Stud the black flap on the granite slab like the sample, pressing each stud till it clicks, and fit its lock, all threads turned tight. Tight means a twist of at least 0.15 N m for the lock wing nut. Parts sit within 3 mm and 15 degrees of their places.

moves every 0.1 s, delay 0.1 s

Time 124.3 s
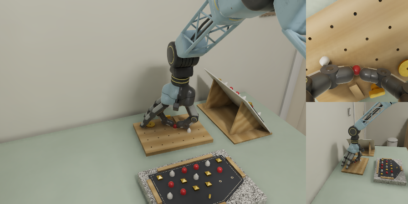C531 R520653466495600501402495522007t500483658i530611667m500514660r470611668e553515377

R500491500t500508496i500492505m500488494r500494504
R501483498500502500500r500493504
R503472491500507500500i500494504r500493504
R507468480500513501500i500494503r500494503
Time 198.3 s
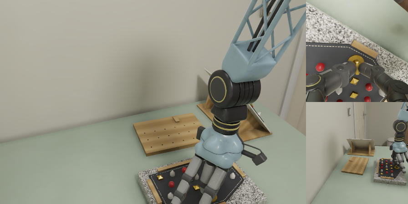C531 R537640381491599492429488431002t500487675i530618662m500512678r470618663e570465349

R500500499500560500500i500492505m500466481r500492505
R500500499500560500500i500492505r500494504
R499500499500559500500i500492505r500494504
R500500499500559500500i500492505r500493504
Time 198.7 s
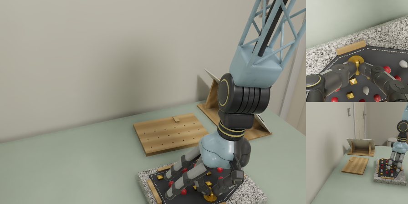C531 R537640381488599501401488510001t500487675i530608669m500512678r470608670e563462345

R499500499500559500500i500492505r500495503
R499500499500554500500i500492504
R499500500500549500500r500498501
R500500500500544500500e459501486
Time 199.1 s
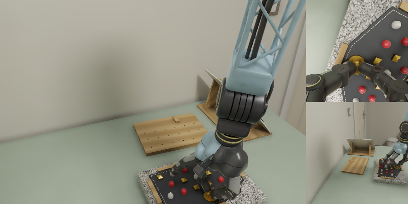C531 R537640381493599510442488580001t500487675i530599675m500512678r470603673e550461341

R500500500500540500500i500497501
R500500500500536500500r500498501
R500500500500535500500
R499500500500534499500
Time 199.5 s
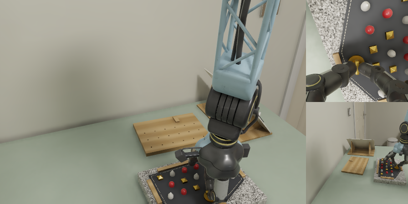C531 R537640381499599512497488599001t500487675i530595676m500512678r470601674e535462335

R499500500500534499500
R500500500500533499500
R500500500500529500500
R500500500500525500500
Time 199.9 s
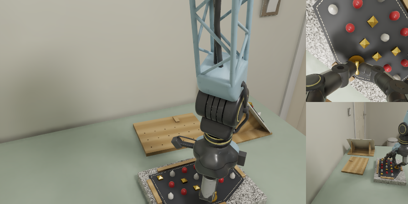C531 R537640381505599511545488588001t500487675i530594676m500512678r470599675e516467327

R500500500500522500500
R500500500500521499500
R500500500500521499500e472515487
R500500500500521500500
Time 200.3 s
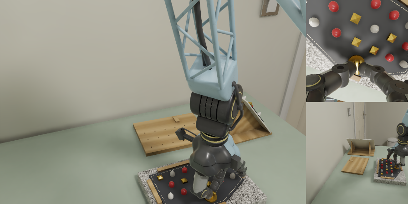C531 R537640381508599508573488568001t500487675i530594676m500512678r470599675e505472323

R500500500500521500500
R500500500500522500500
R500500500500522499500
R500500500500521500500
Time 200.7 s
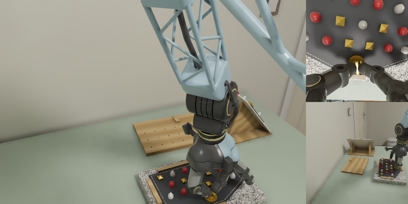C531 R537640381511599505590488542001t500487675i530594676m500512678r470599675e496477319

R501501500500521500500e483515494
R501500500500522500500
R500500500500522500500
R500501500500522500500
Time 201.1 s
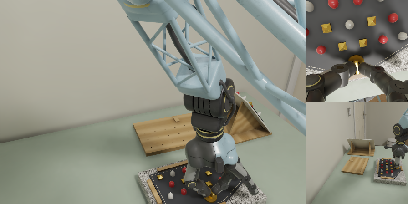C531 R537640381512599502598488513002t500487675i530594676m500512678r470599675e489483316

R501501500500522500500
R501500500500520500500
R501500500500515500500
R501501500500510500500
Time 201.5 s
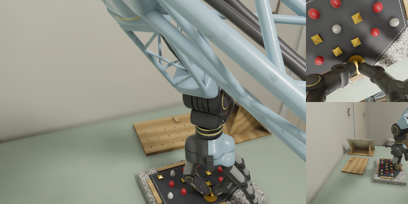C531 R537640381512599498598488482002t500487675i530594676m500512678r470599675e486487316

R500500500500499500500
hold
hold
Rt500521489m500467482r500499500
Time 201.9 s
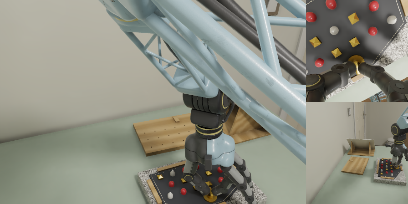C531 R537640382512599498597488479002t500487675i530594676m500512678r470599675e485488316

hold
Rt500518491m500471485
R501500499500495500500t500508497m500487495
R502499499500487500500t500499500m500499500r500501500
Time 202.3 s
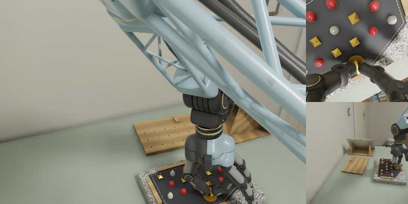C531 R537640382512599498597488480002t500487675i530594676m500512678r470598675e485488316

R502499499500488500500m500501500
Rt500501500m500499500
R500497500t500502499m500500499
R500493500t500501499m500500499
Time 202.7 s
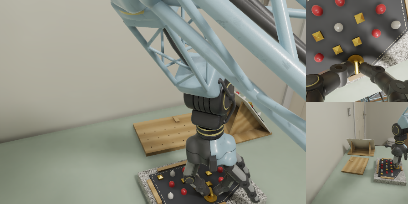C531 R537640381512599499599488493006t500484676i530594676m500513678r470599675e488485316

R500483500t500497499m500504499
R501473500t500492500i500513494m500509500r500510494e500487483
R500462500t500488501i500517491m500511501r500515491
R500453500t500487501i500517490m500512501r500515490
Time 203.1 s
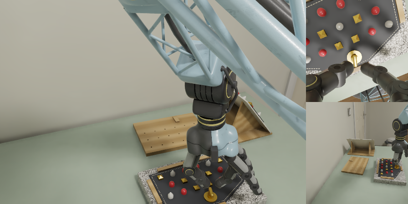C531 R537631381512599499599488492015t500480675i530601674m500518678r470604672e488482312

R500447500t500487500i500516489m500512500r500512491
R501446500t500488500i500514489m500512500e508476469
R500450500t500488500i500511492m500512500r500507494
R500456500t500488500i500506495m500512500
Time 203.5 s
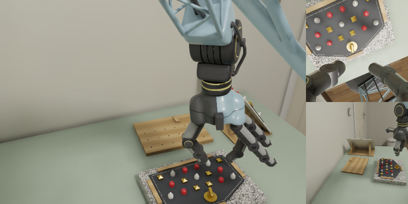C531 R537610381511599500599489492043t500466676i530620661m500532678r470614666e492471300

R500471500t500487500m500512500r500506495
Rt500487500i500501499m500512500
R500499501t500490500m500509500
hold
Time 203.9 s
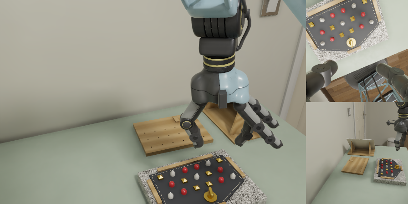C531 R537600381512599499599488492071t500452676i530624657m500547678r470616665e494465293

Rr500505496
Rt500498500
Rm500501500r500505496
Rr500505495
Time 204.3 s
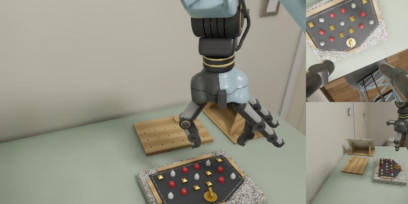C531 R537600381512599499599488492078t500448676i530625657m500550678r470620662e494465293

Rr500504496
Rr500504496
Rr500503497
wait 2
Rr500503497
Rr500503497
Rr500506494
Rr500507494
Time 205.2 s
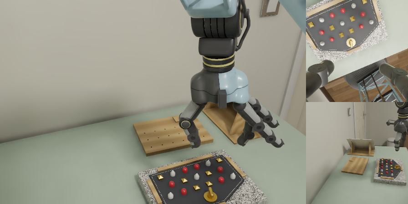C531 R537600381512599499599488492079t500448676i530625657m500550678r470617663e494465293

hold
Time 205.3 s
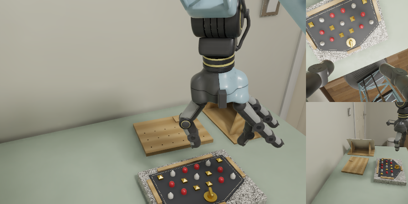C531 R537600381512599499599488492079t500448676i530625657m500550678r470618663e494465293

Rr500503497
Rr500503497
hold
hold
Rr500505496
hold
hold
Rr500501499
done
